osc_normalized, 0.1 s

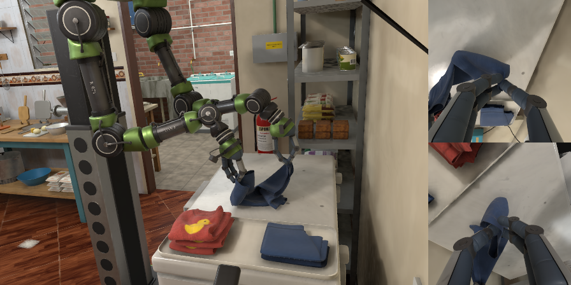R 493 -98 121, 7 18 -98, -85 52 3, 0, tips 0 -7 146, 12 5 146, -12 5 146. L 650 18 150, 13 -13 -98, 99 8 12, 0, tips 0 8 146, 12 -4 146, -12 -3 147. Base. Camera 791 -1122 598, -32 90 -30, 95 31 -9

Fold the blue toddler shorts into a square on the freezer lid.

[-0.041, 0.041, 0.061, 0.023, -0.009, -0.015, 1.00, 0.000, 0.000, 0.000, 0.000, 0.000, 0.000, 0.000, 0.000, 0.000, -0.004, 0.047, 0.045, 0.003, -0.012, 0.019, 1.00, 0.000, 0.000, 0.000, 0.000, 0.000, 0.000, 0.000, 0.000, 0.000, 0.000, 0.000, 0.000]
